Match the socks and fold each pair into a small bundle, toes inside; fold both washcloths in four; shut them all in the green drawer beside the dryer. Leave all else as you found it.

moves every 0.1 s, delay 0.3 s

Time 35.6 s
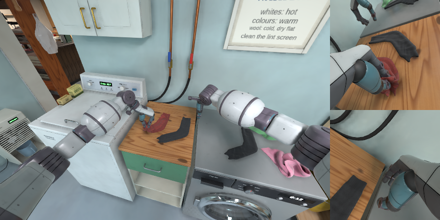C538 R558646430500600500524500597047t521524653i530591654m505592654e611581305 L468657409493600498405493469000t521457654i532439655m506439654e389613310 E509537

hold
hold
L504499501499500503500
L508497503497500506500
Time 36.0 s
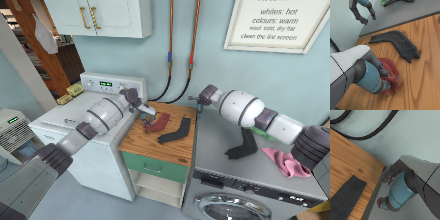C538 R558646430500600500524500597047t521524653i530591654m505592654e612581305 L469655410490599497406490469000t521457654i532439655m506439654e391612312 E509537

L514495505496499511500
L517496507495499514500
L520498507495499516500
L521500508495499516500
L521502509495498516500
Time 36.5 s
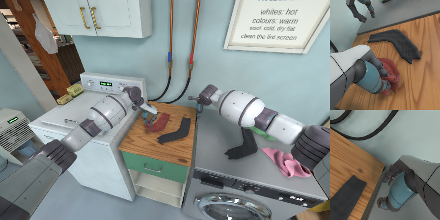C538 R558646430500600500524500597047t521524653i530591654m505592654e612581305 L471654411483598494407481469000t521457654i532439655m506439654e395609316 E509537

L520505509494498516500
L519508508494498515500m500507496
L519510508495498514500
L517512507496498513500
